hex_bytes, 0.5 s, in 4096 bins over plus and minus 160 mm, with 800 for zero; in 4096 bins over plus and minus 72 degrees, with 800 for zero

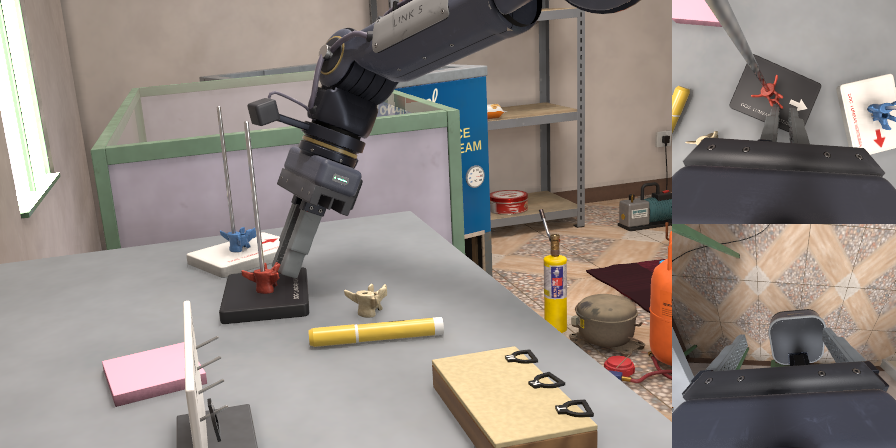R 458 163 820, 0 100 0, 94 0 34, 110. L -74 262 818, -42 89 -16, -37 0 93, 14. Camera 294, -2 26 96, 100 8 0

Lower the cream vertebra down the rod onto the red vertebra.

800800800800800800000851848833800800800DFD
